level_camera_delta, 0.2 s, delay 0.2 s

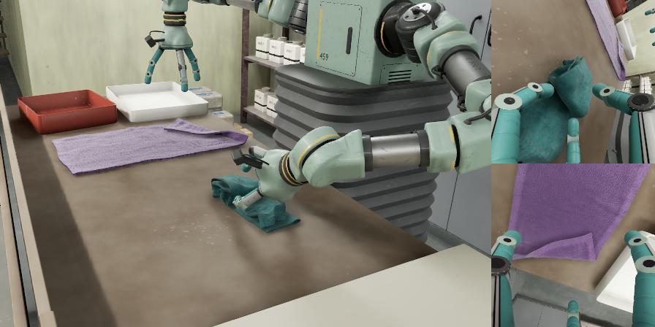R -185 282 1316, 0 100 0, -38 0 93, 142, tips 0 -83 146, 71 41 147, -71 41 146. L 22 390 858, -44 55 72, -28 -84 47, 60, tips 0 38 147, 33 -19 147, -33 -19 147. Base. Camera 440, 1 37 93, 100 -2 0

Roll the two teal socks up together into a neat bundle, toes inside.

R500500500500500500500t500500501i500500500m500500500 L508472487464504488501t500500500i501500500m500500500 B500500500
